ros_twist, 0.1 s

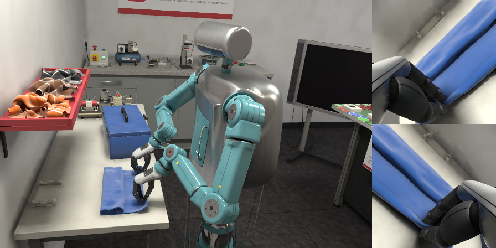R 349 -121 28, 5 -1 -100, 100 -1 5, 0, tips 16 36 125, 22 51 126, 4 51 125. L 352 74 27, 6 0 -100, -100 0 -6, 0, tips 15 -37 124, 22 -50 125, 4 -51 125. Base. Camera 441 1133 768, -21 -91 -37, -98 20 6

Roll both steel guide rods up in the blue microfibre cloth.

right_twist: {linear: {x: 0.001, y: 0.001, z: 0.009}, angular: {x: 0.00, y: 0.00, z: 0.00}}
right_gripper: {position: 0.000}
right_thumb: {thumb_x: 0.000, thumb_y: 0.000, thumb_z: 0.000}
right_index: {index_x: 0.000, index_y: 0.000, index_z: 0.000}
right_middle: {middle_x: 0.000, middle_y: 0.000, middle_z: 0.000}
left_twist: {linear: {x: -0.003, y: -0.002, z: 0.009}, angular: {x: 0.00, y: 0.00, z: 0.00}}
left_gripper: {position: 0.000}
left_thumb: {thumb_x: 0.000, thumb_y: 0.000, thumb_z: 0.000}
left_index: {index_x: 0.000, index_y: 0.000, index_z: 0.000}
left_middle: {middle_x: 0.000, middle_y: 0.000, middle_z: 0.000}
cmd_vel: {linear: {x: 0.000, y: 0.000}, angular: {z: 0.00}}
